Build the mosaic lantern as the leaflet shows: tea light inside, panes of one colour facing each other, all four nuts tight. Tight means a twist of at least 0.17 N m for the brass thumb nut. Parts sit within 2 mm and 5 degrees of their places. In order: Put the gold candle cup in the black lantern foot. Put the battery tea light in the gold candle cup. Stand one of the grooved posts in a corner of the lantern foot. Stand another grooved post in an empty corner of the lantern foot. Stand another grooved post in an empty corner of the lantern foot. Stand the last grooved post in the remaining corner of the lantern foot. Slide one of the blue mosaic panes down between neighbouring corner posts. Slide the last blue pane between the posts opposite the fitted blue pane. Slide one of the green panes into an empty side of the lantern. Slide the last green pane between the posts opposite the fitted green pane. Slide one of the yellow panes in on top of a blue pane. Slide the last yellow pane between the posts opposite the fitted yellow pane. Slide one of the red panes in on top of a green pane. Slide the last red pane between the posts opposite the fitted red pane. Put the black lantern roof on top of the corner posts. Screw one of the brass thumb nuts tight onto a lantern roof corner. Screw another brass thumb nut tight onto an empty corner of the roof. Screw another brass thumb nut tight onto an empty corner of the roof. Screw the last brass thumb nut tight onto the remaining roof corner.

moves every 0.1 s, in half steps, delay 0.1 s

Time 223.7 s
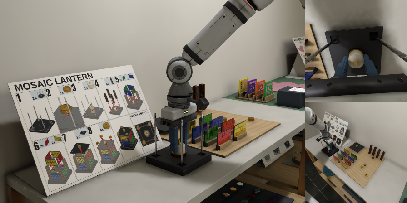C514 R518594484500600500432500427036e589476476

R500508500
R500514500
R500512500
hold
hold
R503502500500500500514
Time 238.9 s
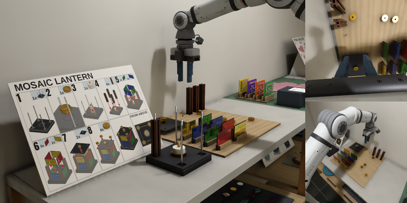C514 R534562585500600499573499432032e602488527

R526520582
R519524559
R511524533502500501500
R505520514
R502510501
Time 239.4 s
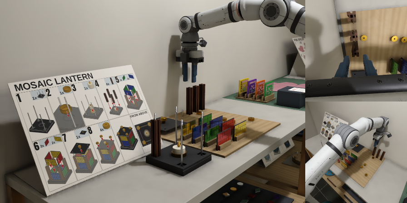C514 R539568601500600499574500432032e603498535

R500504500
hold
hold
R501506498
R501516498
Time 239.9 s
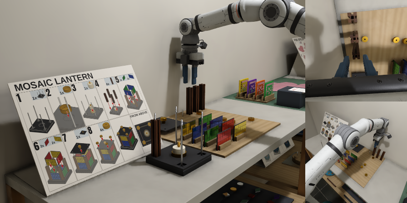C514 R539569602500600500574500432032e603498535

R500532500
R498544499500502500500
R498550499
R501548498
R501540498
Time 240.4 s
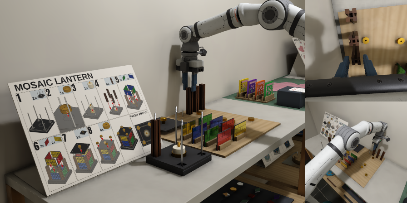C514 R539579601500600500573500432032e602501536

R500528500
R500514500
R500506500
hold
R500500500500500500477
